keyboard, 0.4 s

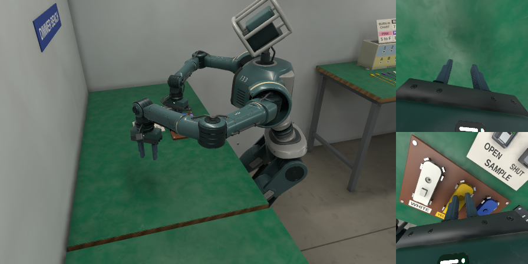R -122 720 1373, -1 100 1, -86 -1 50, 16. L -210 667 973, -1 100 0, -95 -1 31, 44. Base. Camera 1560, -1 50 87, 100 2 0

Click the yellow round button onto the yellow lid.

R> d1 r8
